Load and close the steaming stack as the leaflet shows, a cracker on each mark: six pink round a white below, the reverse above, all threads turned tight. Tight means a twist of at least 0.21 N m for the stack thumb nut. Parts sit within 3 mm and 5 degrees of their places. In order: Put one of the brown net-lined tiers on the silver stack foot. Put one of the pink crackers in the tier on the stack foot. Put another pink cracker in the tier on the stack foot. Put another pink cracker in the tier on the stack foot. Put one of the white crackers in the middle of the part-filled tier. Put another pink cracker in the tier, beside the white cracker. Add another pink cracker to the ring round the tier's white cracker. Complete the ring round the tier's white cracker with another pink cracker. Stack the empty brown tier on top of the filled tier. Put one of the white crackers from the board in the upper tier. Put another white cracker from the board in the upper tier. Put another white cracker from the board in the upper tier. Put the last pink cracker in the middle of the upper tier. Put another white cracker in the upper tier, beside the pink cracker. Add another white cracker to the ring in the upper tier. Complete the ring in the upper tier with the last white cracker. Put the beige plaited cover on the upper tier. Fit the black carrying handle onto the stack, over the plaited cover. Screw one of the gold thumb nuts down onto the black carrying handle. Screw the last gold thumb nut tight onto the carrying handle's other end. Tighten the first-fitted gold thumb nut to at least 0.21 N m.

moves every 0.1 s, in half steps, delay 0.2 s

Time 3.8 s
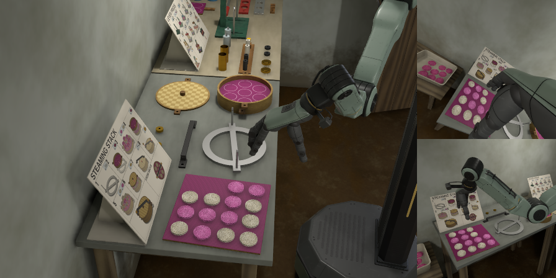C537 R547718520500600500404500526115t519487648i527625649m505626650r484626645e613710577

hold
B500500502
B500500508
B500500517
B500500526
R503500497 B500500534
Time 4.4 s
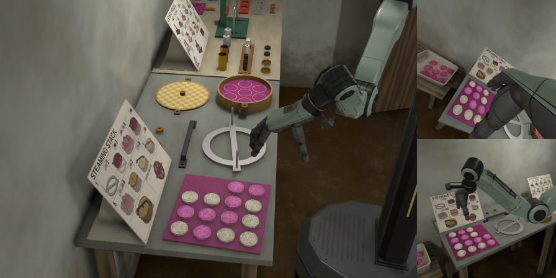C537 R550718517500600500403500524115t519487648i527625649m505626650r484626645e615710576

B500500541
R503500500 B500500547
B500500553
B500500558
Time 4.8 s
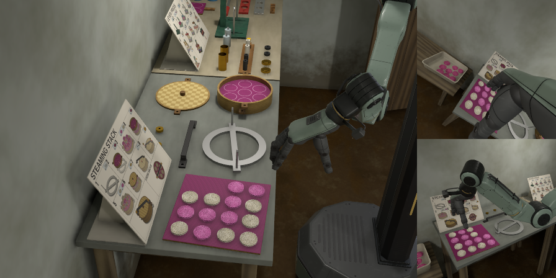C537 R567718503500600500401500512115t519487648i527625649m505626650r484626645e624710569

B500500561
R501498498 B500500564
B500500566
R502500501 B500500566
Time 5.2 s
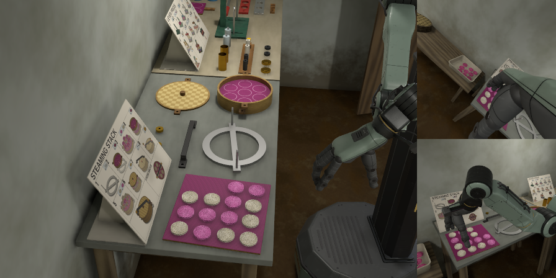C537 R595718485500600500400500493115t519487648i527625649m505626650r484626645e639710561

B500500565
B500500563
B500500560
B500500556
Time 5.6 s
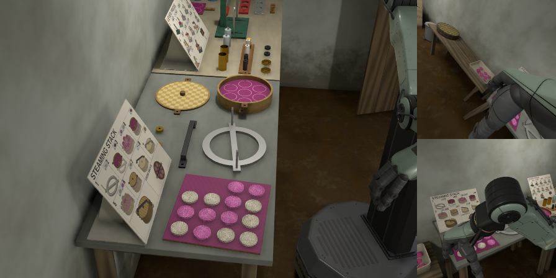C537 R629718472500600500404500474115t519487648i527625649m505626650r484626645e657710555

B500500552
B500500546
R497498500 B500500539
B500500531
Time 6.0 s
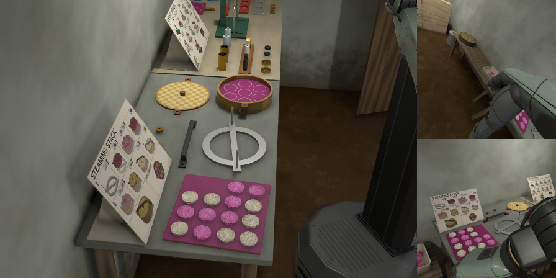C537 R657718467500600500409500459115t519487648i527625649m505626650r484626645e671710553

R497500500 B500500523
B500500515
R496500502 B500500507
B506500502
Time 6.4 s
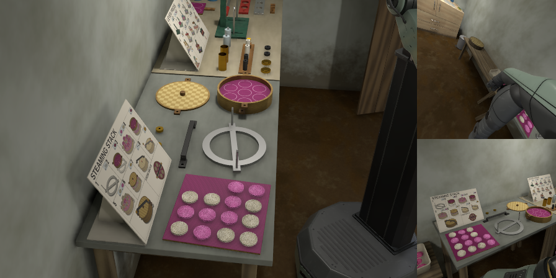C537 R671718466500600500412500452115t519487648i527625649m505626650r484626645e678710553

B519500500
B533500499
B542500499
B545500500
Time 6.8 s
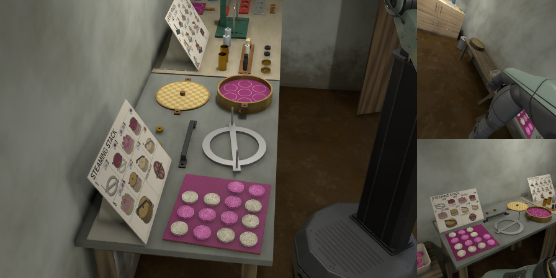C537 R665717463499600500413499451115t519487648i527625649m505626650r484626645e672710550

R498500499 B541500500
B532500500
B517500500
B505500498
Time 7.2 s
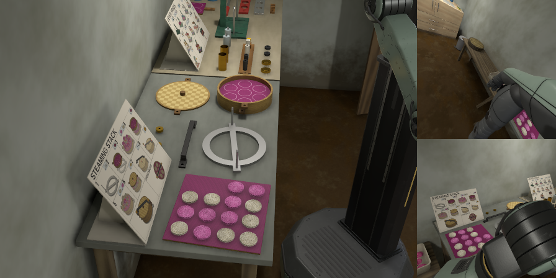C537 R649718454500600500413500452115t519487648i527625649m505626650r484626645e659710543

B500500491
B499500482
B499500474
R491502498 B500500467
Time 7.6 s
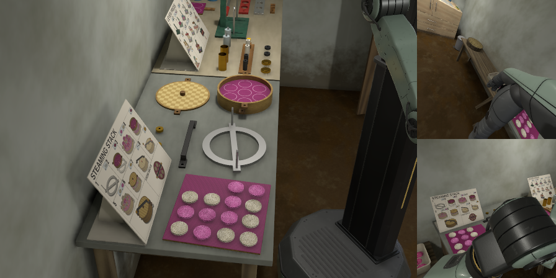C537 R644718454500600500411500454115t519487648i527625649m505626650r484626645e653710540

B500500459
B500500452
R500498503 B500500447
B500500443
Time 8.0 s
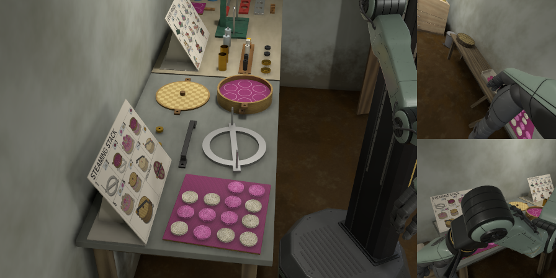C537 R625718455500600500407500463115t519487648i527625649m505626650r484626645e645710541

B500500439
B500500436
B500500434
B500500434
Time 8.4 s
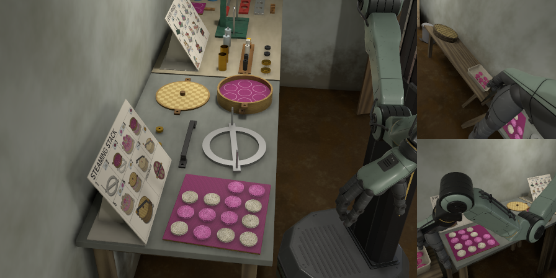C537 R589718465500600500402500483115t519487648i527625649m505626650r484626645e625710545

B500500435
B500500437
B500500440
B500500444
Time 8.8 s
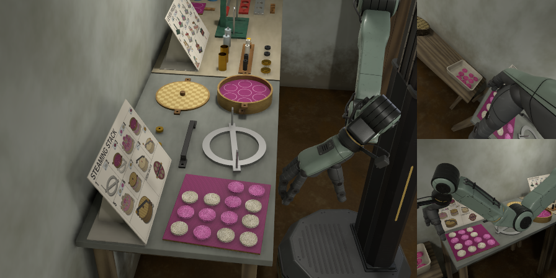C537 R557718481500600500400500503115t519487648i527625649m505626650r484626645e608710552

B500500448
B500500454
B500500461
B500500469
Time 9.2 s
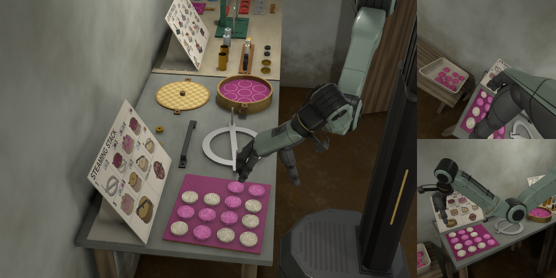C537 R534718498500600500402500519115t519487648i527625649m505626650r484626645e596710560

R501500498 B500500477
B500500485
R504500498 B500500493
hold
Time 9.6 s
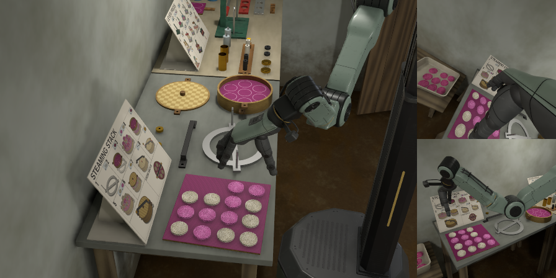C537 R524718507500600500403500526115t519487648i527625649m505626650r484626645e590710564

hold
hold
hold
R497510526t500501500i500499500m500499500r500499500
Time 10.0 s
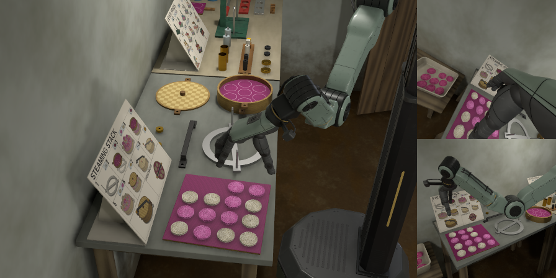C537 R524718507500600500404500526115t519487648i527625649m505626650r484626645e590710564

R494522552499500502500t500504501i500496501m500495500r500496500
R489532576497500503500t500507501i500493501m500492500r500492500
R485536594499500504500t500509501i500491500m500490500r500490500
R485540601499500504500t500511500i500490500m500490500r500490500
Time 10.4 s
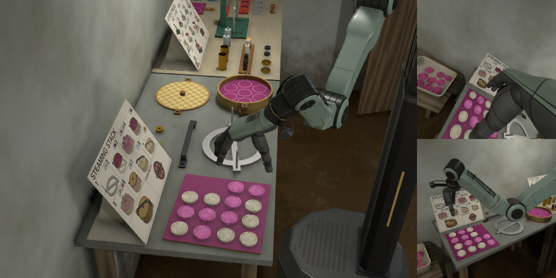C537 R524721514499600499403499526114t520490648i527622650m505622650r484623645e591714568

R486542600500500503500t500511500i500490500m500490500r500490500
R487542601500500503500t500511500i500490500m500490500r500490500
R487540601500502503500t500510500i500490500m500489500r500489500
R489538602t500511500i500490500m500489500r500489500
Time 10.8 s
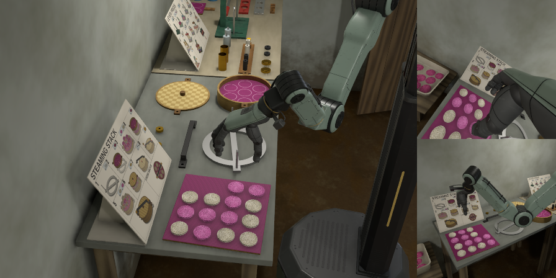C537 R520730536496600498403497526086t520504649i527609650m505609650r484610645e592729583

R491536603500502500500t500510500i500489500m500489500r500489500
R493534603500504500500t500510500i500489500m500489500r500489500
R493534603500504500500t500509500i500489500m500489500r500489500
R493532603500504500500t500509500i500495500m500495500r500495500
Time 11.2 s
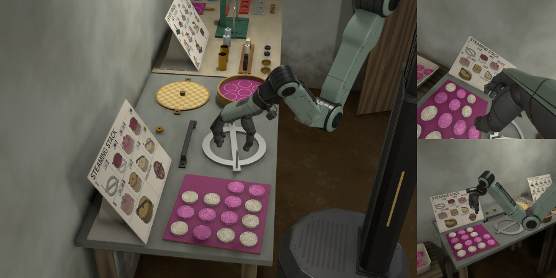C537 R518738559495600497404496527060t520517649i527595650m505595650r484596645e596740599

R495530604500506497500t500508500i500495500m500495500r500495500
R496530606500506497500t500503500i500496500m500496500r500496500
R496530606500506497500t500499500i500498500m500499500
R496528606500506497500t500506498i500495499m500498499
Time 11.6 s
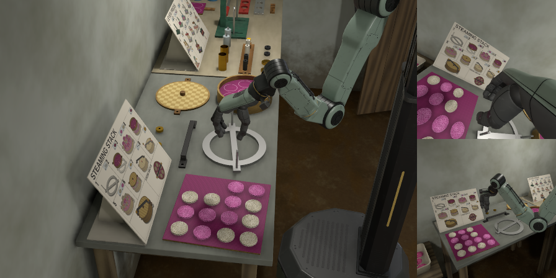C537 R517745582496600496405497530040t520527649i527586650m505586650r484587645e601747614

R499526605501508496500t500501500i500499500m500499500
R501526607501508496500t500503500i500498500
R499526605501508496500t500506499i500497499m500498500
R499524605501508496500t500499500i500501500m499500500
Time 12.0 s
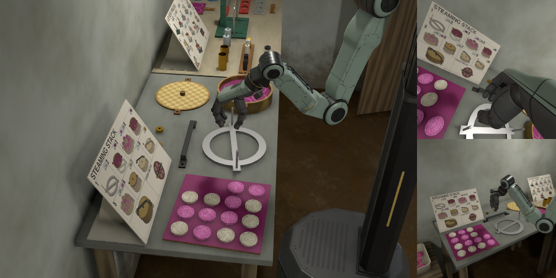C537 R517751605499600495406500535035t520529648i527582650m505584650r484584645e607750626

R501522607499508494500m500501500
R501522607499510494500m500501500
R501524607499510494500
R501524607499510494500
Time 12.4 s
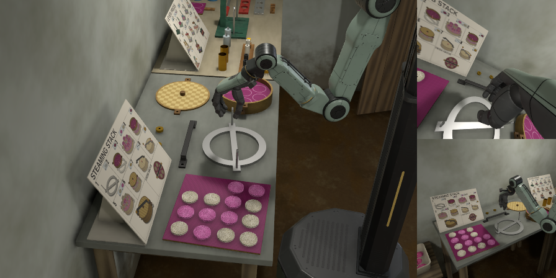C537 R517757629502600494409505540035t519529648i527583650m505584650r484584645e611752634

R501522607499510494500
R501520607501510496500
R502520608499510494500
R502520608499510494500
